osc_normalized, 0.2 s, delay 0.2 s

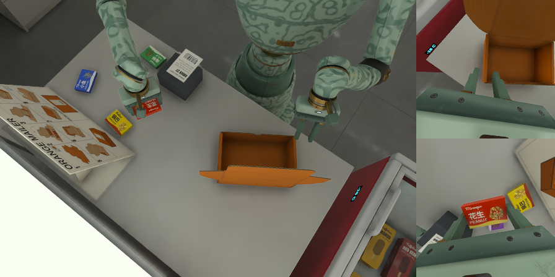R 422 -429 96, 0 0 -100, 53 -85 1, 84. L 478 67 146, 50 -5 -86, -8 -100 1, 30. Base. Camera 795 -188 970, -31 -3 -95, -13 99 1

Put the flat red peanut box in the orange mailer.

[0.093, 0.260, 0.050, 0.003, -0.011, 0.200, -0.50, 0.000, 0.000, 0.000, 0.000, 0.000, 0.000, 0.46, 0.000, 0.000, 0.000]
